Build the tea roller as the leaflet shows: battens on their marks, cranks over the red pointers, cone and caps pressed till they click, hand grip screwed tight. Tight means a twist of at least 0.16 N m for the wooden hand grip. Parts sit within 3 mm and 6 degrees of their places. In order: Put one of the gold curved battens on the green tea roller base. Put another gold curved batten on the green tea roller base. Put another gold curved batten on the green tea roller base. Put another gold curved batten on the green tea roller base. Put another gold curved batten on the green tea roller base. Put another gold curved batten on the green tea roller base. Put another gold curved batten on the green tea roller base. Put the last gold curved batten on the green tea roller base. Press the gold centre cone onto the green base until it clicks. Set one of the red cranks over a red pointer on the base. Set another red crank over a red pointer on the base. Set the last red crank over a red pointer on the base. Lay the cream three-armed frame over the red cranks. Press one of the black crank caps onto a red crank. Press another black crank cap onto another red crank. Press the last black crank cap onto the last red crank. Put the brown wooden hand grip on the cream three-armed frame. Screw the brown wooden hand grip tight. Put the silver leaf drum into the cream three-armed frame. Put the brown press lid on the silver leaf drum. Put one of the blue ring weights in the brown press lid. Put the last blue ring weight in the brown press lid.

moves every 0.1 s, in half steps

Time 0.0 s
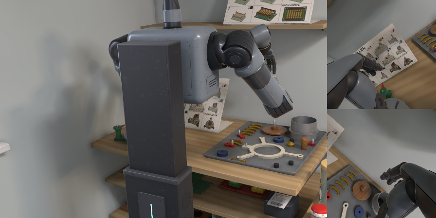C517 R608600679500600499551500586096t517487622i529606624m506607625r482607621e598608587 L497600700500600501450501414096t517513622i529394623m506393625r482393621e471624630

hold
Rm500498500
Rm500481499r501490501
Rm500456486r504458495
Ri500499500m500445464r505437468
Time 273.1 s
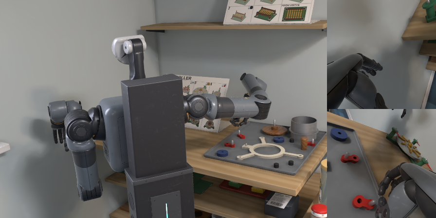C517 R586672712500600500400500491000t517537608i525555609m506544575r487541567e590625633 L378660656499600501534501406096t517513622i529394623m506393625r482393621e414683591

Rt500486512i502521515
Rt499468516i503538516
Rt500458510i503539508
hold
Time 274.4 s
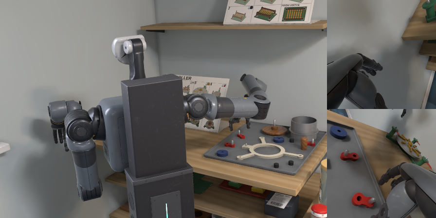C517 R586674713500600500400500491050t517500624i527587625m506544575r487541567e590625634 L378660656499600501534501406096t517513622i529394623m506393625r482393621e414683591

R500500500t500509500i499489500
Rt500510500i499489500
Rt500510500i499488500
Rt500509500i499489500
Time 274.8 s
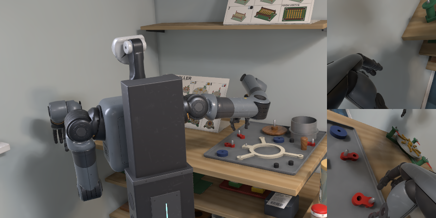C517 R586674713500600500400500491031t517512624i526573625m506544575r487541567e590625634 L378660656499600501534501406096t517513622i529394623m506393625r482393621e414683591

Rt500508500i500494500
Rt500508500i500497500
Rt500509500i500499500
Rt500500499i500496499r500500499
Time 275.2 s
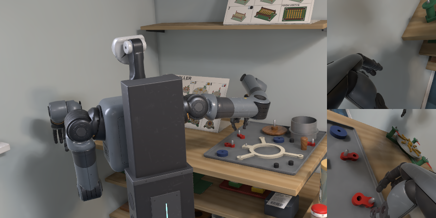C517 R586674713500600500400500491019t517521624i525568625m506544575r487541567e590625634 L378660656499600501534501406096t517513622i529394623m506393625r482393621e414683591

Rt500504499i499492498m500500498r500500498
R502502495499498498500t500501500i500499500m500499500r500499500
R504508487t500507499i500497499m500500499r500500499
R504514482t501510498i500495498m500500497r500500497
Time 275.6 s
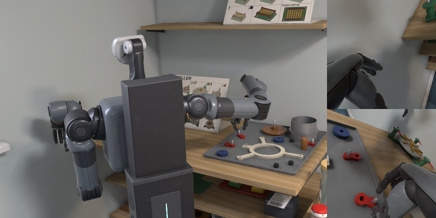C517 R587675711501600500400500490013t517525623i525564624m506544574r487540566e590625633 L378660656500600501534501406096t517513622i529394623m506393625r482393621e414683591

R505522484t500502500i501503501m500500501r500500501
R503524489r500500502
R502524495t499496501
R500520500
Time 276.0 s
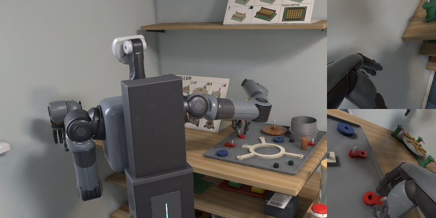C517 R588680709500600500400500490014t517525623i525567625m506543575r487540567e591627631 L378660656499600501534501406096t517513622i529394623m506393625r482393621e414683591

R500516500i500501500
R500512500
hold
hold
Rt500503500i500496500
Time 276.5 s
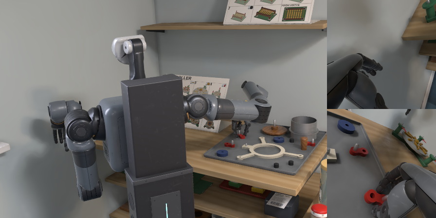C517 R588682709500600499400500490014t517525623i525568625m506543575r487541567e590628631 L378660656499600501534501406096t517513622i529394623m506393625r482393621e414683591

Rt500505500i499494500
Ri499494500
Rt500504500i499494499
Rt500503500i500498499
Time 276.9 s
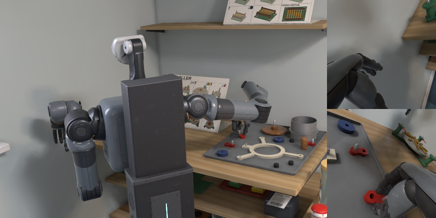C517 R588682709500600500400500490006t517530623i525562625m506543575r487541567e590628631 L378660656499600501534501406096t517513622i529394623m506393625r482393621e414683591

Rt500503500
Rt500501499i499496499
Rt500505499i499491498m500500498r500500498
Rt501509497i499487496m500500497r500500497
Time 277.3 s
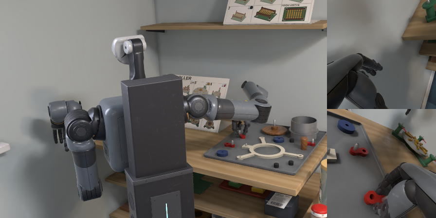C517 R588682709501600500400500490005t516530623i525560625m506544574r487541566e590628631 L378660656499600501534501406096t517513622i529394623m506393625r482393621e414683591

Rt501511497
Rt502512497m500500497r500500497
Rm500500497r500500497
Rt503511497m500500497r500500497
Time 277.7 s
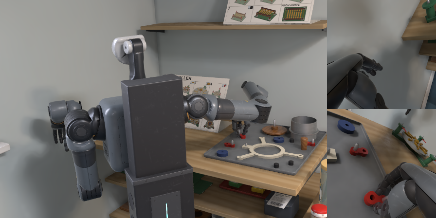C517 R588682709500600500400500490004t515531623i525559624m506544570r487541562e590628631 L378660656499600501534501406096t517513622i529394623m506393625r482393621e414683591

Rm500500497r500500497
hold
Rm500500497r500501497
hold
Rm500500497r500501498
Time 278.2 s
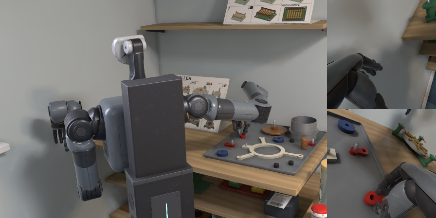C517 R588682709500600500400500490004t516531623i525559625m506544566r487541558e590628631 L378660656499600501534501406096t517513622i529394623m506393625r482393621e414683591

R497496499
R494486501t503511497m500501498r500501498
R486474507500502500500e503484501
R469466514500506500500
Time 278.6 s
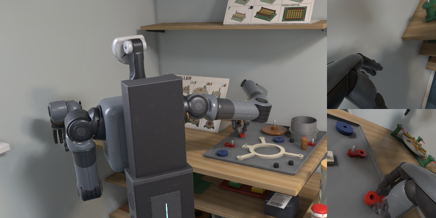C517 R586679710500600500400500491004t516531623i525559625m506544564r486542556e590627631 L378660656499600501534501406096t517513622i529394623m506393625r482393621e414683591

R456464520500510500500
R469476514500508500500
hold
hold
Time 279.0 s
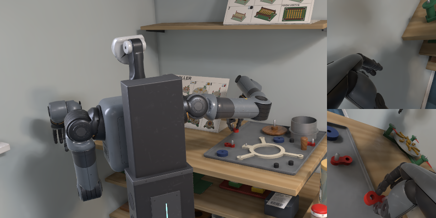C517 R580674713501600499400501496005t516531623i525559625m506545564r486543556e591625631 L378660656500600501534501406096t517513622i529394623m506393625r482393621e414683591

hold
hold
R465482516500512500500
R430468534500522500500
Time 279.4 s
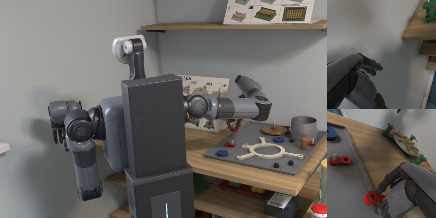C517 R578673714500600499400500500005t516531623i525559625m506545564r486543556e591625631 L378660656499600501534501406096t517513622i529394623m506393625r482393621e414683591

R415464539502528499500
R413466540500530500500e499488507
R413470540500530500500e498480514
R411472541501530502500
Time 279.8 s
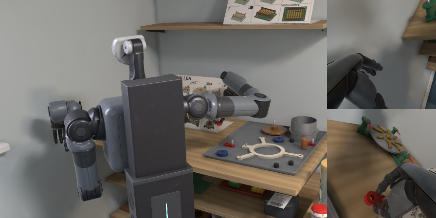C517 R559666723501600499402501521005t516531623i525559625m506545564r486543556e590623634 L378660656499600501534501406096t517513622i529394623m506393625r482393621e414684591

R411474541503532501500
R411476541503534501500
R411478541501532502500
R411478541500532500500
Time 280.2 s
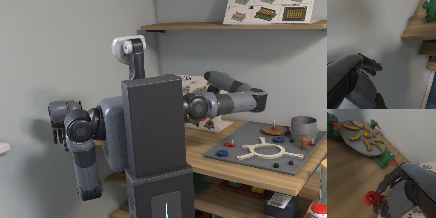C517 R539661732501600499410501544005t516531623i525559625m506545564r486543556e588618640 L378660656499600501534501406096t517513622i529394623m506393625r482393621e414683591

R410480544502534499500
R410482544503534501500
R412484543503534501500
R410486544503532501500t504511497
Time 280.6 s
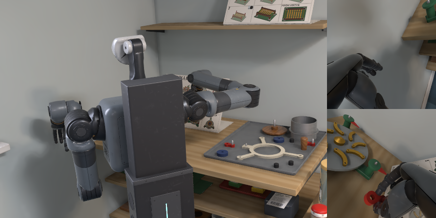C517 R520657742501600499424502565005t516531623i525559625m506545564r486543556e583617651 L378660656499600501534501406096t517513622i529394623m506393625r482393621e414683591

R410490544503532501500
R412494543503532501500
R421500538503528501500
R433506532503522501500
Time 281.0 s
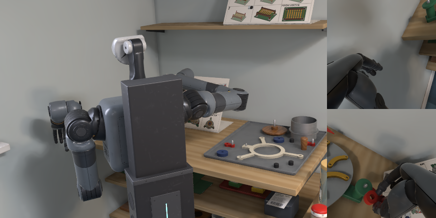C517 R501656751500600499441501581005t517531623i525559625m506545564r486543556e572624664 L378660656499600501534501406096t517513622i529394623m506393625r482393621e414683591

R455514521502514499500
R473520514502508499500
hold
R498504501
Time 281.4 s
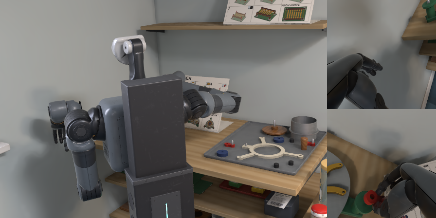C517 R494659754500600499447501585005t517531623i525559625m506545564r486543556e567628668 L378660656499600501534501406096t517513622i529394623m506393625r482393621e414683591

hold
hold
R500500500500504500500
R500502500
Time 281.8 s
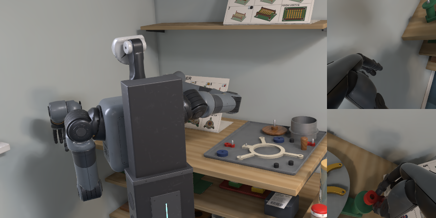C517 R494659754500600500448500585005t517531623i525559625m506545564r486543556e567628668 L378660656499600501534501406096t517513622i529394623m506393625r482393621e414683591

R500506500500502500500
R500508500
R500510500
R500510500
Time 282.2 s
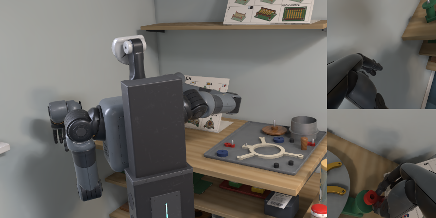C517 R494661754500600500448501586005t517531623i525559625m506545564r486543556e567629668 L378660656499600501534501406096t517513622i529394623m506393625r482393621e414683591

R499508498
R499508498
R500508500
R500508500
